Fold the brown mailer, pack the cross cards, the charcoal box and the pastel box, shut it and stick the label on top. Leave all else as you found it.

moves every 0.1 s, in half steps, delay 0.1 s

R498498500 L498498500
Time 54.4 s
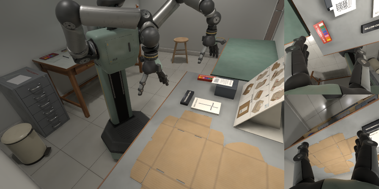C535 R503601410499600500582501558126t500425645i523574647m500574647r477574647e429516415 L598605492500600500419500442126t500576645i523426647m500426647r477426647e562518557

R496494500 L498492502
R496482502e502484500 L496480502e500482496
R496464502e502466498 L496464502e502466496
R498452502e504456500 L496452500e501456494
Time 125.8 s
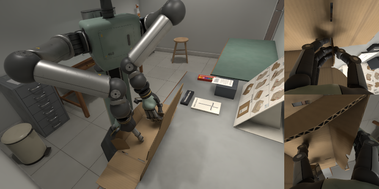C535 R470643377497594533417479551126t500425645i523574646m500574647r477574647e406543360 L510639396539592493550485585000t500512643i523479651m500496645r477499646e529525429

Li500488501
Rt500496499 Li500489500
hold
hold
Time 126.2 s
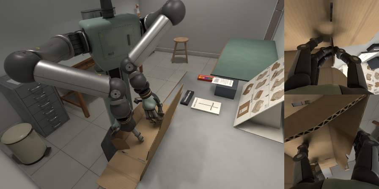C535 R470643377497594533417479551126t500425645i523574646m500574647r477574647e406543360 L510639396539592493550485585000t500512643i523467652m500496645r477499646e529525430

Rt500495498
hold
Rt500495497
R496514504 L497498506
R491512507t500495497 L491500509502498498500
R487510509 L487500511
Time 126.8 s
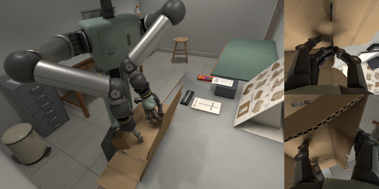C535 R470643378497594533417479551126t500424645i523574646m500574647r477574647e406543360 L510639396539592493550485585000t500512643i523464652m500496645r477499646e529525430

R481510510 L487500511
R483508510t500501500 L489502511494498495500
Rt500504502 L490510513483498486500
Rt500507504 L490514513476498479500
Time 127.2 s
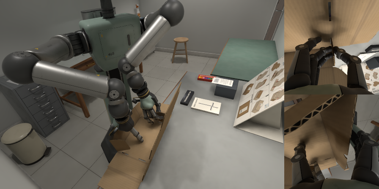C535 R468644379496594534417478551126t500416641i523574646m500574647r477574647e404543360 L507639397540591493549485586000t500511643i523464652m500496645r477500646e527525429

R494506503t500509505 L490516513474498477500
Rt500511506 L493516509480498482500
Rt500512506 L497516506489500491500
Rt500514506 L501518506i500488499
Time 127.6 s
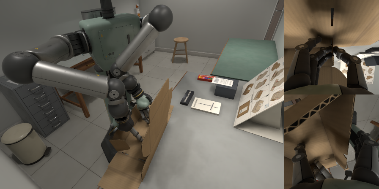C535 R467644379495594534417478551126t500417641i523574646m500574647r477574647e404543360 L505642398553582478547493588000t500511643i523465651m500496645r477499646e515529425

Rt500515506 L501522506i500486500
Rt500516506 L501524506i500484500
Rt500516506 Li500484500
Rt500516506
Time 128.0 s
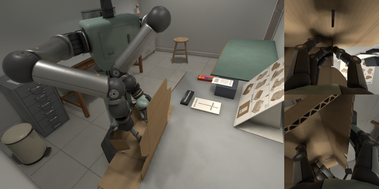C535 R468643379496594533417478551126t500420643i523574646m500574647r477574647e404543360 L505642399553581475547496588000t500511642i523465650m500496645r477498646e514530425

Li500484500
Rt500516506 L500522504
R494504499505492509500
R497496488505478509500t500517506
R498488486503476508500 L502518504508498503500
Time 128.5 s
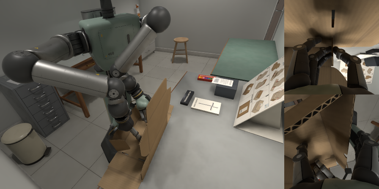C535 R468643378495594533416478549126t500424645i523574646m500574647r477574647e405543360 L505642399553581475547496588000t500511642i523465649m500496645r477498646e514530425

R491484491t500510503e522480504 L502510502515498512500
R476484495502496504500t500498499e496480504 L504504500518498516500
R456490497t500490497 L506498501518496516500i500484500
R442498495t500488496 L506492501516494516500i500484499r500512494e541488513
